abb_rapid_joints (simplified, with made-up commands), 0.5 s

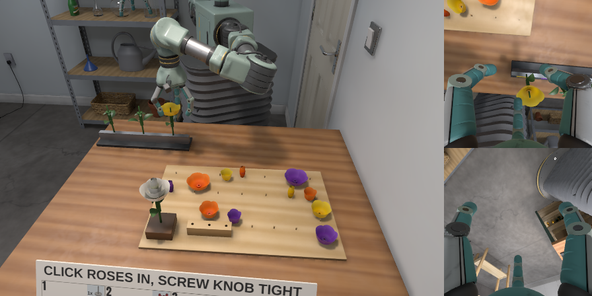R joints -1 136 7 108 -73 97 78, 348 -400 343, 0 0 -100, 0 100 0, 142, tips 0 -82 147, 71 41 147, -71 41 147. L joints 86 82 -65 121 -131 139 -2, 337 423 198, -2 -1 -100, 98 18 -2, 82, tips 0 49 147, 42 -25 146, -43 -25 146. Torso joints 312. Base. Camera 492 1307 672, -28 -76 -58, -94 34 0
T_ROB_R: MoveAbsJ [-0.8,136.4,7.2,108.3,-73.3,96.9,78.4], v10, fine, tool0;
T_ROB_R: g_MoveTo 142.1;
T_ROB_R: Set_thumb [0.0,-81.8,146.7];
T_ROB_R: Set_index [70.7,40.8,146.7];
T_ROB_R: Set_middle [-70.7,40.8,146.7];
T_ROB_L: MoveAbsJ [86.2,81.7,-65.3,120.7,-131.3,139.1,-2.2], v10, fine, tool0;
T_ROB_L: g_MoveTo 82.4;
T_ROB_L: Set_thumb [0.0,49.1,146.5];
T_ROB_L: Set_index [42.4,-24.6,146.5];
T_ROB_L: Set_middle [-42.9,-24.8,146.3];
Set_torso [312.3];
Set_base [0.0,0.0,0.0];

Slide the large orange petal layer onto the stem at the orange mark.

T_ROB_R: MoveAbsJ [-1.0,136.4,7.3,108.2,-73.3,96.8,78.4], v10, fine, tool0;
T_ROB_L: MoveAbsJ [78.3,92.9,-70.6,105.4,-128.2,120.7,-18.4], v300, fine, tool0;
T_ROB_L: g_MoveTo 82.7;
T_ROB_L: Set_thumb [0.0,49.3,146.5];
T_ROB_L: Set_index [42.7,-24.7,146.5];
T_ROB_L: Set_middle [-43.1,-25.0,146.3];
